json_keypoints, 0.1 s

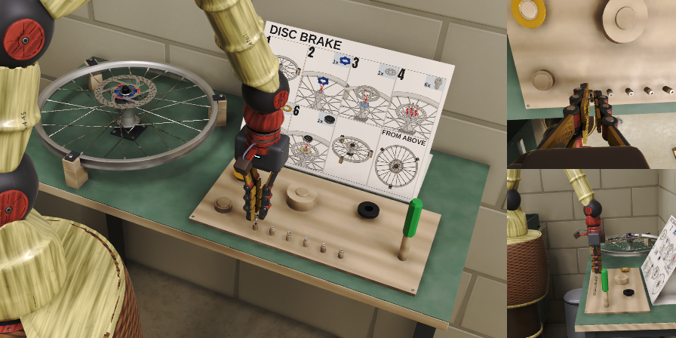R 388 -342 50, 0 0 -100, -32 -95 0, 7. Base. Camera -619 -386 969, 78 4 -63, 9 -99 4
{"arm": {"points": [387.5, -341.9, 170.5, 392.2, -329.5, 50.4, 383.7, -355.0, 50.5]}, "base": [0.0, 0.0, 0.000]}

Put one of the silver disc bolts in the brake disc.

{"arm": {"points": [388.2, -341.3, 176.0, 391.5, -332.1, 56.0, 385.1, -351.0, 56.0]}, "base": [0.1, 0.1, 0.000]}
